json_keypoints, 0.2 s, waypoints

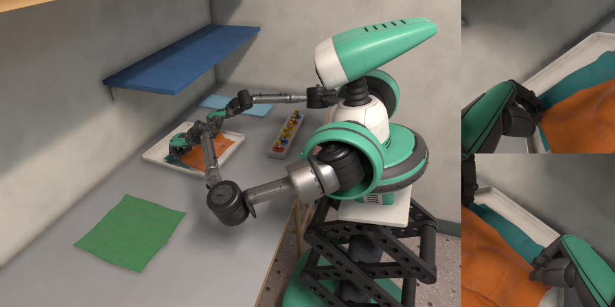R 659 -122 42, 19 11 -98, 98 5 19, 0, tips 15 39 126, 22 54 127, 4 53 128, -12 47 121, -28 49 109. L 681 68 50, 21 -11 -97, -97 8 -22, 0, tips 15 -53 119, 23 -59 126, 4 -57 125, -12 -51 122, -28 -54 109. Base. Camera -2 900 760, 41 -72 -56, -88 -46 -5
{"right": {"points": [636.6, -135.1, 159.0, 649.2, -122.7, 39.9, 668.8, -121.7, 43.8], "thumb": [15.0, 39.3, 126.3], "index": [21.7, 54.4, 126.8], "middle": [3.8, 52.5, 127.9], "ring": [-12.1, 47.2, 121.2], "little": [-27.6, 49.1, 109.5]}, "left": {"points": [656.1, 81.4, 166.5, 671.0, 68.6, 47.7, 690.5, 67.0, 52.0], "thumb": [15.5, -52.7, 118.7], "index": [22.8, -58.6, 125.6], "middle": [4.3, -56.7, 125.2], "ring": [-12.3, -51.1, 121.9], "little": [-28.1, -54.0, 109.4]}, "base": [0.0, 0.0, 0.000]}

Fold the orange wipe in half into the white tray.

{"right": {"points": [634.7, -135.0, 156.5, 647.1, -122.6, 37.4, 667.1, -121.6, 41.3], "thumb": [16.7, 64.6, 117.4], "index": [19.9, 39.6, 121.1], "middle": [4.7, 41.9, 122.3], "ring": [-12.0, 47.6, 121.1], "little": [-27.5, 49.1, 109.5]}, "left": {"points": [656.0, 82.4, 165.2, 669.9, 69.2, 46.3, 689.4, 67.6, 50.5], "thumb": [22.4, -85.6, 92.5], "index": [18.8, -28.7, 109.5], "middle": [4.7, -41.8, 117.8], "little": [-27.9, -54.8, 109.4]}, "base": [-0.1, 0.1, 0.000]}
